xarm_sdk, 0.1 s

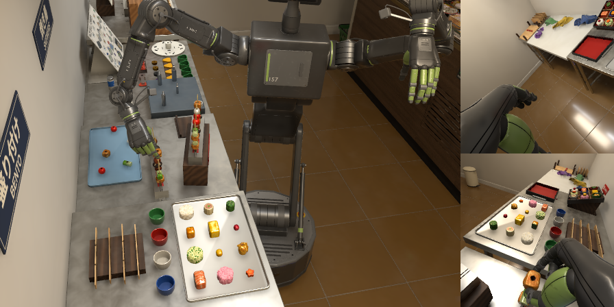R 378 -443 189, -12 40 -91, 96 27 -1, 15, tips 15 24 124, 15 65 126, 6 44 69, -10 41 61, -22 40 55. L 482 290 553, 0 0 -100, -100 0 0, 96, tips 15 12 123, 21 -106 124, 4 -106 125, -13 -107 122, -28 -104 102. Base. Camera 1566 -160 1161, -78 -2 -63, -5 100 3
right.set_servo_cartesian([378.4, -443.1, 189.4, -179.7, -24.5, 105.7])
right.set_gripper_position(134)
right.move_thumb(14.9, 24.2, 124.3)
right.move_index(15.2, 64.9, 126.2)
right.move_middle(6.1, 43.7, 68.8)
right.move_ring(-9.6, 41.1, 60.6)
right.move_little(-21.6, 39.9, 55.0)
left.set_servo_cartesian([482.2, 289.8, 552.8, 179.8, -0.1, -90.0])
left.set_gripper_position(850)
left.move_thumb(15.1, 12.0, 123.1)
left.move_index(21.1, -105.7, 124.2)
left.move_middle(4.0, -106.2, 125.3)
left.move_ring(-12.5, -106.9, 121.5)
left.move_little(-28.1, -104.4, 102.2)
base.move(0.0, 0.0, 0.0)

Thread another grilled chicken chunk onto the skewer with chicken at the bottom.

right.set_servo_cartesian([379.1, -443.2, 175.2, -179.7, -24.5, 105.7])
right.set_gripper_position(2)
right.move_thumb(15.9, 30.4, 123.5)
right.move_index(15.8, 59.3, 125.0)
right.move_middle(6.0, 43.6, 69.0)
right.move_ring(-9.7, 40.8, 60.8)
right.move_little(-21.4, 39.9, 54.9)
left.set_servo_cartesian([482.3, 289.6, 552.9, 179.9, 0.0, -90.0])
base.move(0.1, -0.1, 0.0)
